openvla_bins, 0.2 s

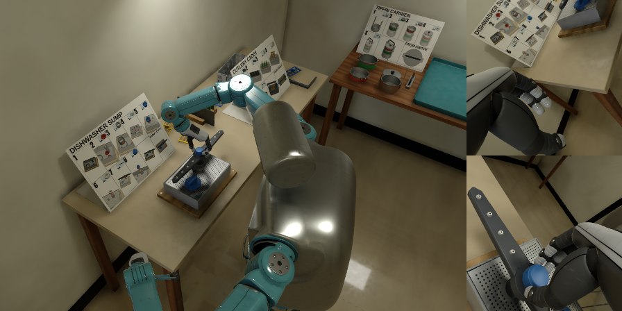R -138 -23 1549, -4 70 71, 98 15 -9, 29, tips 16 23 124, 24 67 126, 6 67 126. L -263 365 1132, -4 70 71, 41 66 -63, 42, tips 15 -19 125, 24 -76 125, 6 -75 125. Base. Camera 1241, 4 -70 -71

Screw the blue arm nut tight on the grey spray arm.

128 128 128 127 131 131 34 129 140 126 127 126 127 128 127 126 128 128 128 128 128 128 112 128 128 128 128 128 128 128 128 128 128 128 128
